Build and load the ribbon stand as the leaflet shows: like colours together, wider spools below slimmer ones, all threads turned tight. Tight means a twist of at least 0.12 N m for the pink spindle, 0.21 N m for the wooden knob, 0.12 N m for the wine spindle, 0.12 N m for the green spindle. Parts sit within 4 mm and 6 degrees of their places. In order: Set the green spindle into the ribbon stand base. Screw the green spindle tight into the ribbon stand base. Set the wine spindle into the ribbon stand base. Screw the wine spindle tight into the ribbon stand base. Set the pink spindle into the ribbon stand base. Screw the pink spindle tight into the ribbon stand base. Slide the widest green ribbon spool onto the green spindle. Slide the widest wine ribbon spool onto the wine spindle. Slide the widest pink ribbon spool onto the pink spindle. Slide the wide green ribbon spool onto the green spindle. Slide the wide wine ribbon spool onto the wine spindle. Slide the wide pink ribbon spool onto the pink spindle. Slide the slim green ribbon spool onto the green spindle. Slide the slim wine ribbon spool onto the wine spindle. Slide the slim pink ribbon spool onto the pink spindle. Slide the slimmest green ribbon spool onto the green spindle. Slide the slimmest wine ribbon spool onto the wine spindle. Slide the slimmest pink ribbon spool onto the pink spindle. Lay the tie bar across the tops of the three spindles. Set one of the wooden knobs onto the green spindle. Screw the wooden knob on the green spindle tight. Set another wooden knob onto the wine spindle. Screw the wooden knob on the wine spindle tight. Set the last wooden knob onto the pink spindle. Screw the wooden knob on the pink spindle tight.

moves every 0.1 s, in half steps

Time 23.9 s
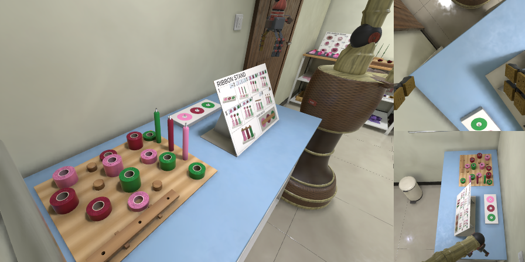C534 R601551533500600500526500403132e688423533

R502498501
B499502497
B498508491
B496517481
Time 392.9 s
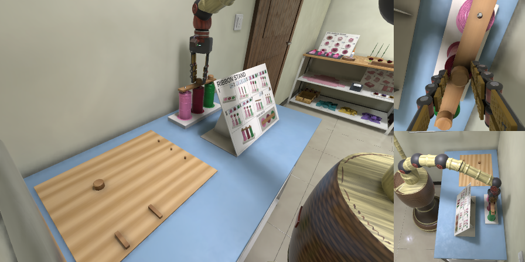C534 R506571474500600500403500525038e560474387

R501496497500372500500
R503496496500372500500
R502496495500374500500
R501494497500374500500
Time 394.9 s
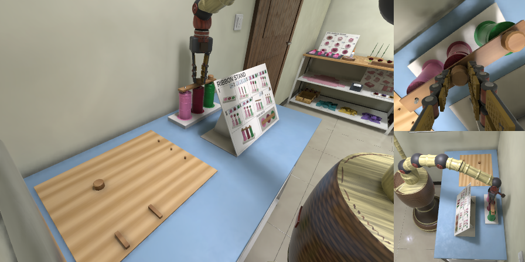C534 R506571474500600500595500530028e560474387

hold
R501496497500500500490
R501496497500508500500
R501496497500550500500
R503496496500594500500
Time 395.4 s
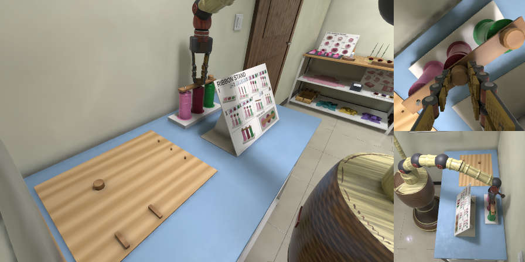C534 R506571474500600500598500517028e560474387

R503496496500620500500
R503496496500626500500
R503496496499628498500
R503496496499626498500
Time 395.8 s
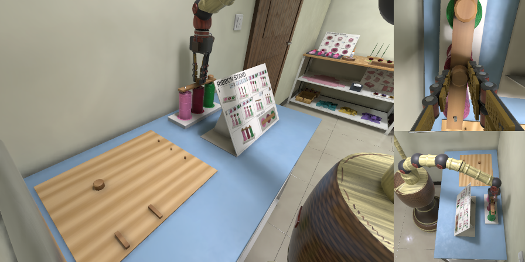C534 R506571474500600500577500436028e560474387

R503496496500626500500
R502496495500626500500
R502496495499626498500
R502496495499626498500
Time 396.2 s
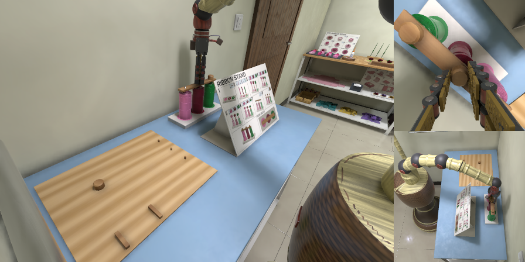C534 R506571474500600500499500400028e560474387

R502496495500626500500
R502496495500626500500
R502496495500628500500
R502496495500628500500
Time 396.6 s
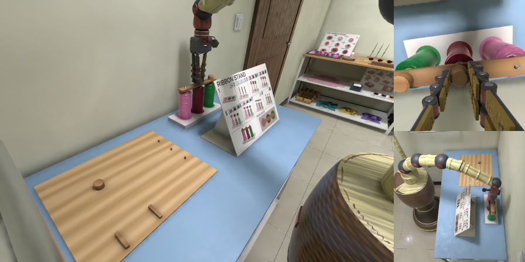C534 R506571474500600500421500439028e560474387

R500496496500626500500
R500496496500626500500
R500496496500626500500
R500496496500626500500
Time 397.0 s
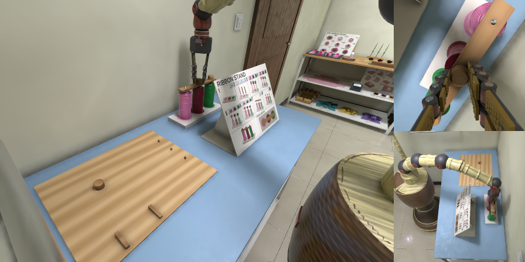C534 R506571474500600500403500523028e560474387

R500496496500626500500
R500496496500626500500
R500496496500628500500
R500496496500628500500
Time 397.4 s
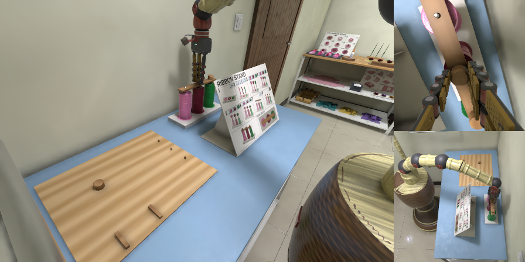C534 R506571474500600500457500590028e560474387

R500496496500626500500
R501496497500626500510
R501494497500626500500
R501494497500618500500
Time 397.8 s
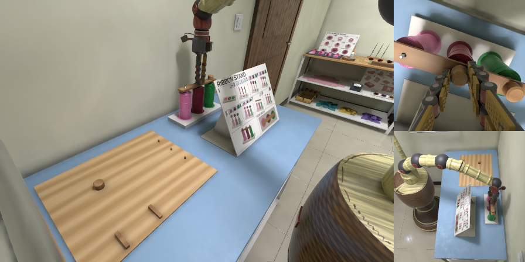C534 R506572474500600500544500590028e560474387

R501494497500576500500
R501494497500532500500
hold
hold
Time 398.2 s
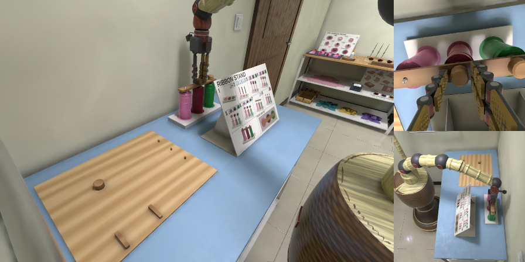C534 R506571474500600500572500570038e560474387

hold
hold
R502496495500450500500
R502496495500400500500
R501496497500374500500
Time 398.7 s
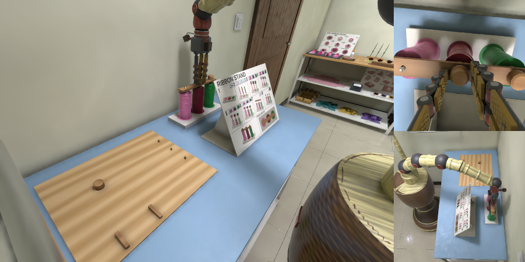C534 R506571474500600500545500589038e560474387

R501496497500374500500
R501496497501374502500
R502496495501374502500
R503496496500374500500
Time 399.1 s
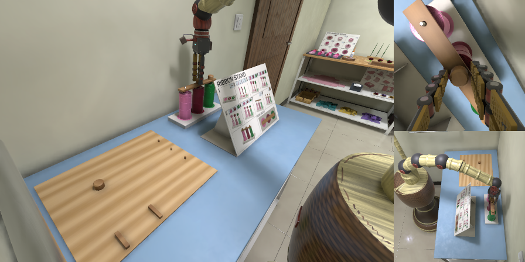C534 R506571474500600500458500591038e560474387

R503496496500374500500
R501498497500374500500
R501496497500374500500
R500496496500374500500
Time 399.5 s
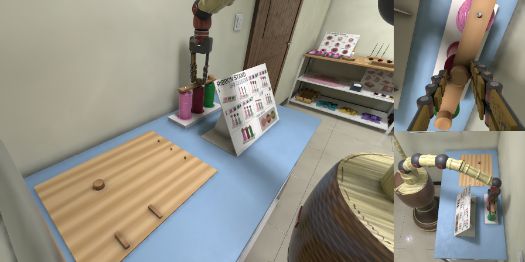C534 R506572474500600500403500525038e560474387

R500494496500374500500
R503494496500374500500
R503496496500374500500
R501496497500374500500
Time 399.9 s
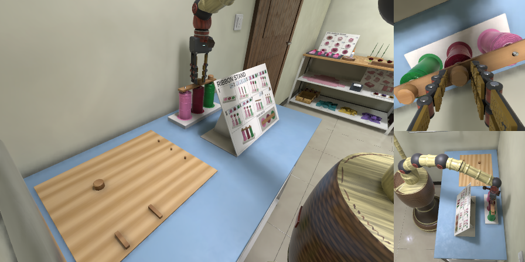C534 R506571474500600500420500440038e560474387

R501496497500374500500
R501496497500374500500
R503496496500374500500
R500496496500372500500
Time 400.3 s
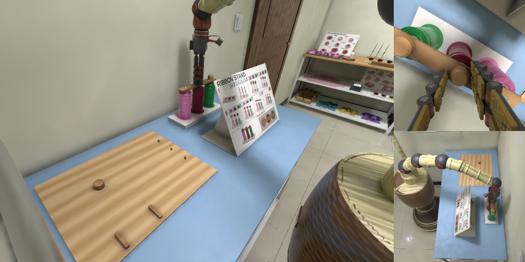C534 R506571474500600500497500400038e560474387

R500496496501372502500
R500496496500374500500
R503496496500374500500
R503496496500374500500
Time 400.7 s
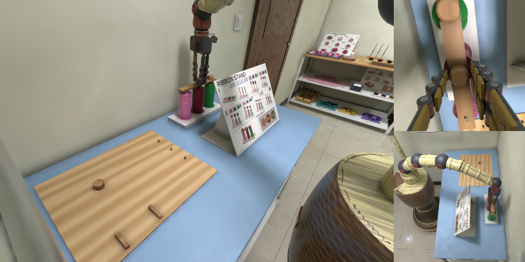C534 R506571474500600500576500435038e560474387

R501496497498374501483
R501494497500374500500
R501496497501382502500
R502496495501424502500
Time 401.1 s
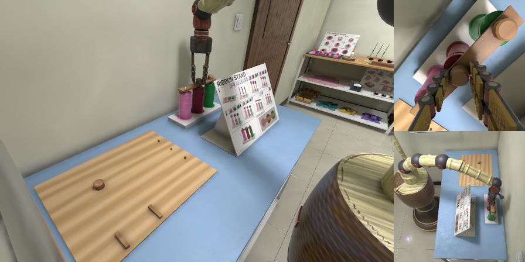C534 R506571474500600500599500517032e560474387

R502496495500470500500
hold
R500496496500500500500
hold
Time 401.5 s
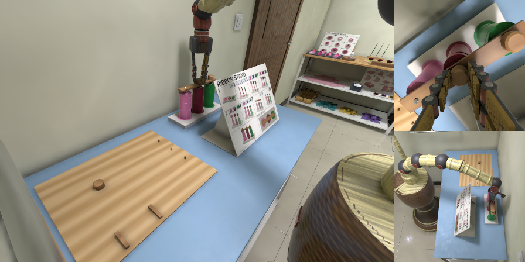C534 R506571474500600500595500530028e560474387

R503496496500500500490
hold
hold
hold
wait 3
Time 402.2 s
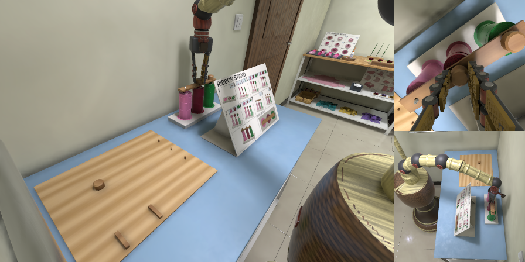C534 R506571474500600500595500530028e560474387

R503496496500550500500
R503496496500600500500
R503496496500624500500
R503496496500626500500
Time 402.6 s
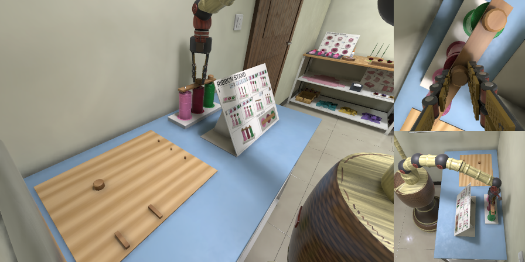C534 R506571474500600500597500476028e560474387

R503496496500626500500
R503496496500626500500
R502496495500626500500
R502496495499626498500
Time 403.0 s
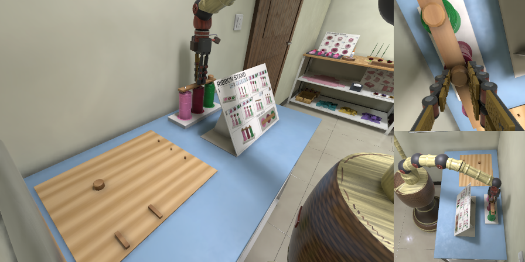C534 R506571474499600500542500409028e560474387

R502496495499626498500
R502496495500626500500
R503496496500628500500
R503496496500628500500
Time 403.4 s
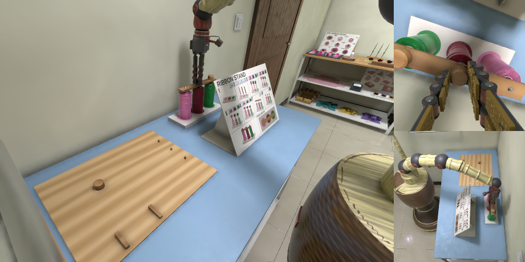C534 R506572474499600500455500411028e560474387

R503496496499626498500
R502496495499626498500
R502496495499626498500
R502496495502626499500
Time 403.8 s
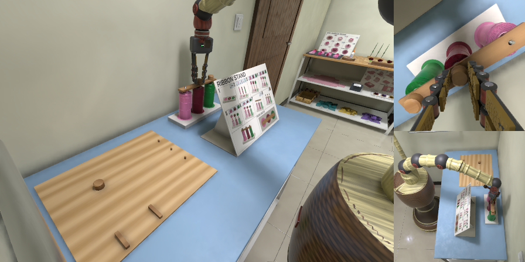C534 R506572474499600500402499479028e560474387

R502496495501626497500
R503496496499626498500
R503496496499626498500
R503496496499628498500
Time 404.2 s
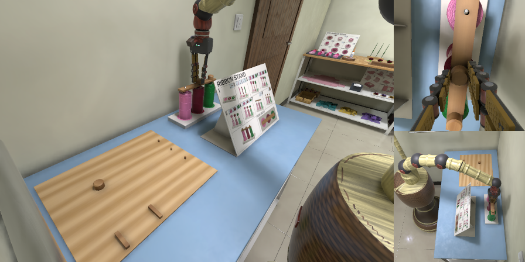C534 R506572474500600500422499563028e560474387

R502496495499628498500
R502496495499626498500
R503496496499626498500
R503496496500626500510
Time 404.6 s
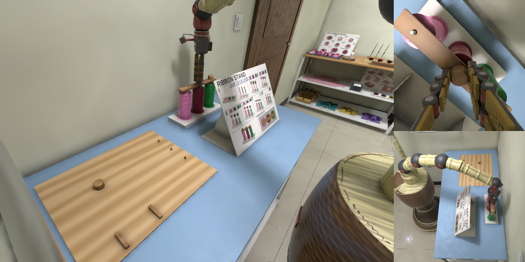C534 R506572474500600500500500600028e560474387

R503496496500626500500
R503496496500618500500
R503496496499578498500
R501496497500532500500
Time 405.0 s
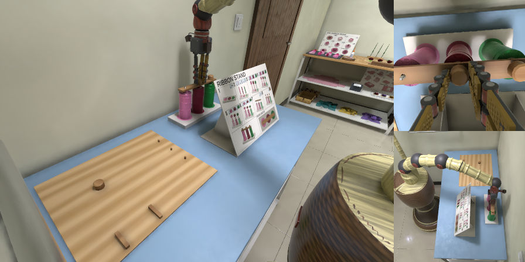C534 R506572474500600500570500572033e560474387

hold
R500494496
hold
hold
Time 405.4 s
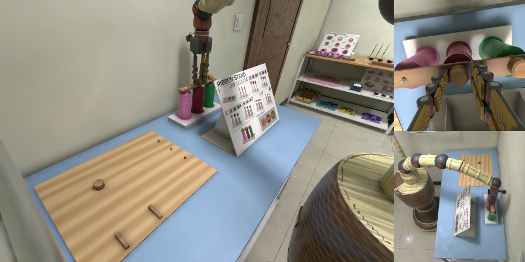C534 R506571474500600500571500570038e560474387

hold
hold
hold
R501496497500450500500
R501496497500400500500
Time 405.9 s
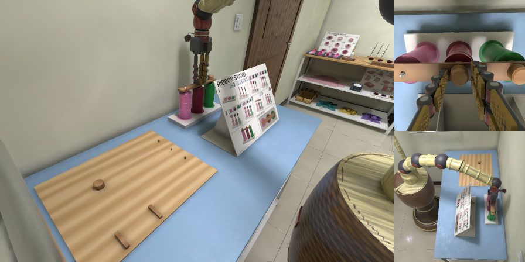C534 R506572474500600500554500584038e560474387

R501496497500376500500
R501496497500374500500
R500496496500374500500
R502496495500374500500
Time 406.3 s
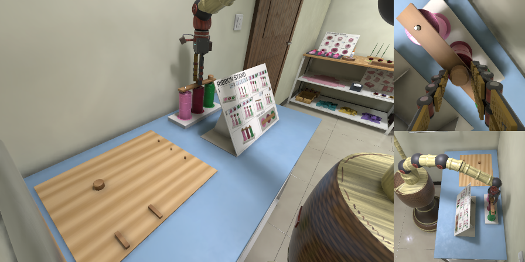C534 R506572474500600500469500595038e560474387

R503496496500374500500
R503494496500374500500
R501496497498374501500
R501496497498374501500
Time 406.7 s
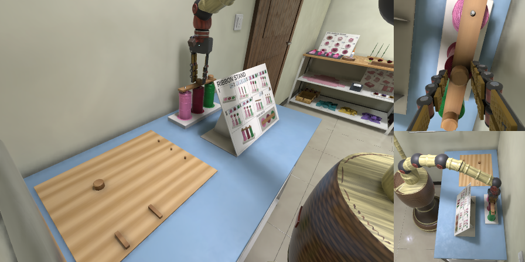C534 R506571474500600500406500535038e560474387

R501498497500374500500
R501494497500374500500
R502494495500374500500
R503496496501374502500
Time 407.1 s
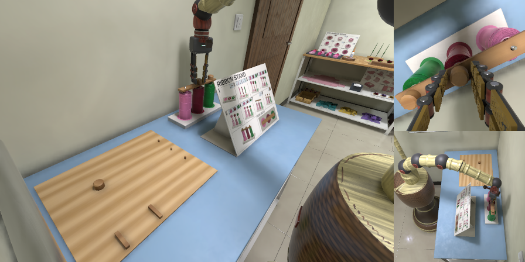C534 R506572474500600500414500449038e560474387

R501496497501374502500
R501496497500374500500
R500496496500372500500
R500496496500372500500
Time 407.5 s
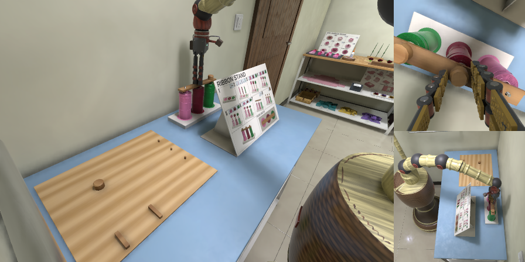C534 R506572474500600500486499401038e560475387

R501494497501374502500
R503496496501374502500
R503496496500374500500
R501496497500374500500
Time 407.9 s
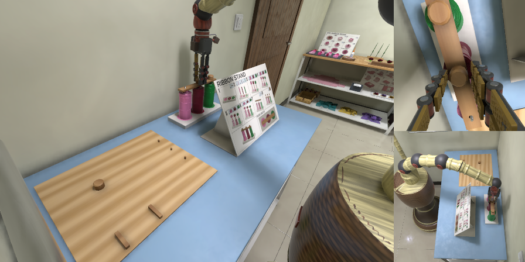C534 R506571474500600500568500427038e560474387

R501496497500374500500
R501496497501374502483
R502496495501374502500
R502496495501382502500
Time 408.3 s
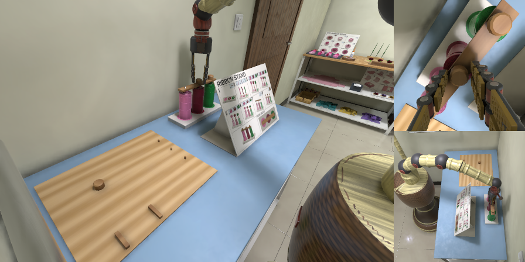C534 R506572474500600500600500507038e560474387

R503496496500424500500
R501496497500468500500
hold
hold
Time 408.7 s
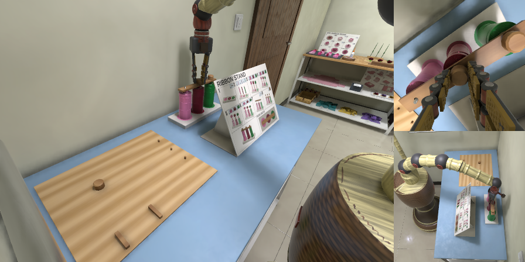C534 R506572474500600500595500531028e560474387

hold
hold
R501496497500550500490
R503496496500600500500
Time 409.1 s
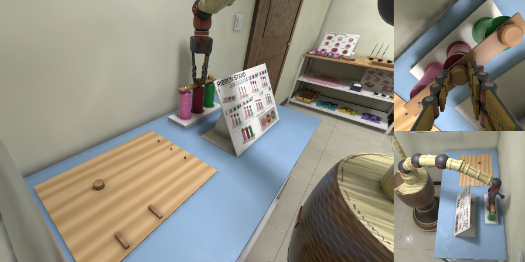C534 R506572474500600500600500509028e560474387

R503496496502626499500
R503496496502626499500
R503494496500626500500
R503494496500626500500
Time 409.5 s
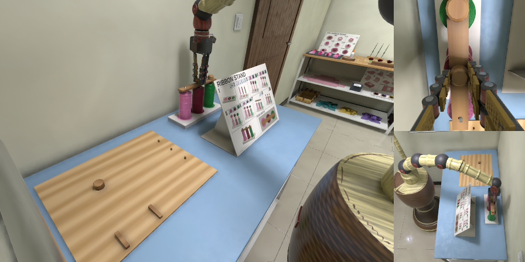C534 R506572474500600500570500428028e560474387

R503494496500626500500
R503494496500626500500
R503494496500628500500
R503494496500628500500
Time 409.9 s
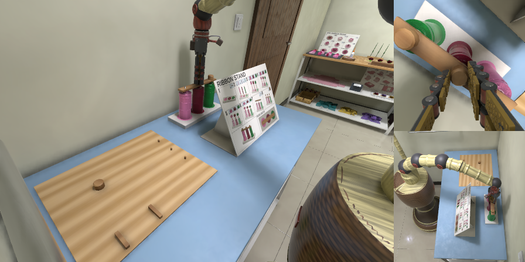C534 R506572474500600500487500401028e560474387

R503494496500626500500
R503494496499626498500
R502494495499626498500
R502494495500626500500
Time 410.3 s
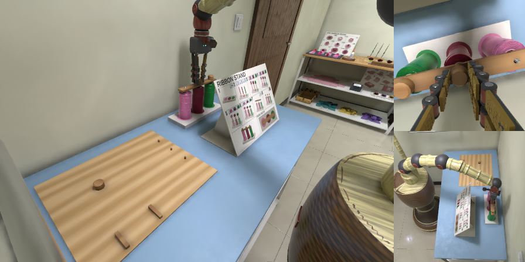C534 R506572474500600499415500447028e560475387

R502494495502628499500
R503494496502630499500
R501494497501630497500
R503494496500630500500
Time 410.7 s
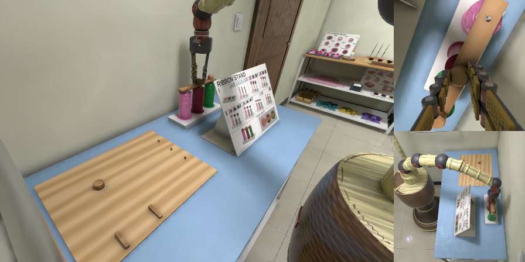C534 R506572474501600500406501533028e560474387

R501496497500628500500
R504496498501628502500
R503496496501630502500
R501496497502630499500
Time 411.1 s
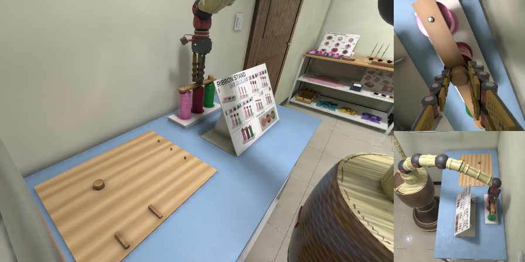C534 R506572474500600500466500594029e560474387

R504496498501630497500
R503496496502628499500
R503496496500630500500
R503496496502620499500
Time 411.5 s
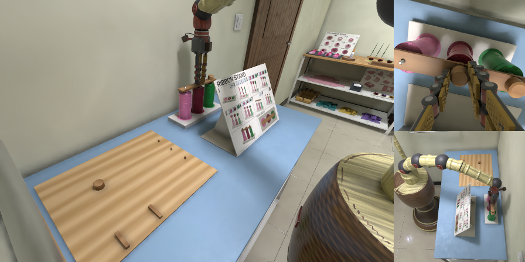C534 R506572474500600499552501585028e560475387

R503496496502580499500
hold
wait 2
R501496497500502500517
hold
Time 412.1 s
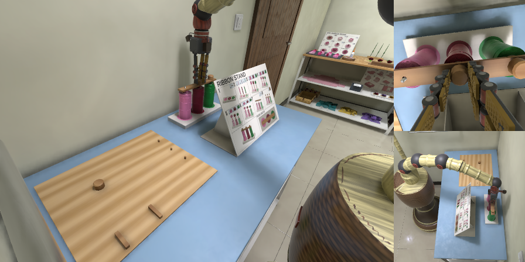C534 R506572474500600500571500571028e560475387

hold
hold
hold
hold
